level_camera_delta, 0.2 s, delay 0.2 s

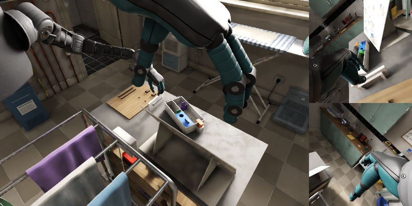R 29 143 181, 0 100 0, 93 0 -37, 96, tips 15 -12 123, 21 106 124, 4 106 125, -13 107 122. L -10 693 843, 6 100 -4, -79 7 61, 26, tips 15 -26 125, 24 -68 125, 6 -67 125, -10 -40 66. Base. Camera 806, -2 68 73, 100 3 0

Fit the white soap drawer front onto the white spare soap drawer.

R500500500 L500503500500500500499t500500500i500500500m500500500r500500500
